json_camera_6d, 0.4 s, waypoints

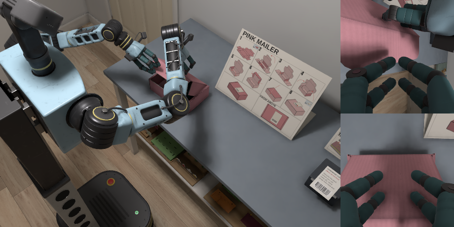R 56 -204 1412, 23 42 88, 71 54 -44, 40, tips 18 -28 131, 19 28 131, -19 28 131, -19 -28 131. L -67 -189 1352, 73 61 31, 45 -8 -89, 3, tips 19 9 131, 19 -10 131, -19 -9 131, -19 9 131. Base. Camera 1981, -4 -60 -80
{"right": {"position": [0.056, -0.204, 1.412], "rotation": [0.660, -0.731, 0.172, 0.715, 0.540, -0.444], "gripper": 0.040, "thumb": [0.018, -0.028, 0.131], "index": [0.019, 0.028, 0.131], "middle": [-0.019, 0.028, 0.131], "ring": [-0.019, -0.028, 0.131]}, "left": {"position": [-0.067, -0.189, 1.352], "rotation": [0.518, -0.788, 0.334, 0.450, -0.081, -0.889], "gripper": 0.003, "thumb": [0.019, 0.009, 0.131], "index": [0.019, -0.010, 0.131], "middle": [-0.019, -0.009, 0.131], "ring": [-0.019, 0.009, 0.131]}, "base": [0.000, 0.000, 0.000]}

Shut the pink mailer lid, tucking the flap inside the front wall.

{"right": {"position": [0.056, -0.204, 1.412], "rotation": [0.660, -0.731, 0.172, 0.715, 0.541, -0.444], "gripper": 0.040, "thumb": [0.018, -0.028, 0.131], "index": [0.019, 0.028, 0.131], "middle": [-0.019, 0.028, 0.131], "ring": [-0.019, -0.028, 0.131]}, "left": {"position": [-0.043, -0.168, 1.340], "rotation": [0.517, -0.789, 0.332, 0.448, -0.081, -0.891], "gripper": 0.002, "thumb": [0.019, 0.008, 0.131], "index": [0.019, -0.010, 0.131], "middle": [-0.019, -0.009, 0.131], "ring": [-0.019, 0.009, 0.131]}, "base": [0.000, 0.000, 0.000]}
